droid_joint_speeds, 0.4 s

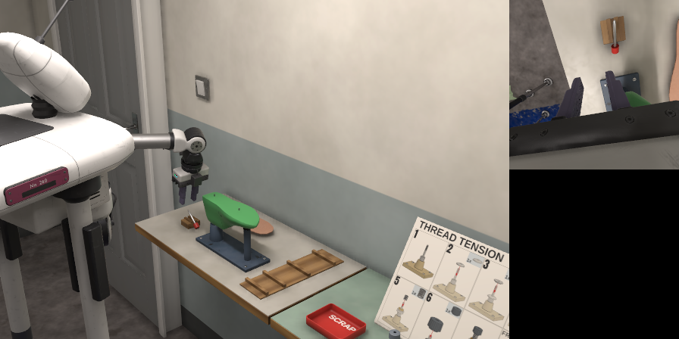R joints -59 104 94 97 90 90 -112, 770 149 144, 6 24 -97, 96 -27 -1, 34. Torso joints 667. Base. Camera -613 -1112 991, 75 54 -37, 58 -82 -1

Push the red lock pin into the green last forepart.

[0.21, -0.33, 0.09, -0.69, -0.08, -0.17, 0.53, 0.69, 0.000, 0.000, 0.000, 0.000]
